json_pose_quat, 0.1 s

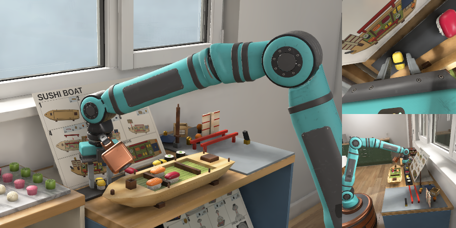R 743 326 24, 0 0 -100, -34 -94 0, 40. Camera -448 1062 596, 74 -62 -25, -64 -77 2
{"arm": {"position": [0.743, 0.326, 0.024], "rotation": [0.000, 0.985, -0.171, 0.001], "gripper": 0.040}}

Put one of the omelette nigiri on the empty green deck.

{"arm": {"gripper": 0.036}}
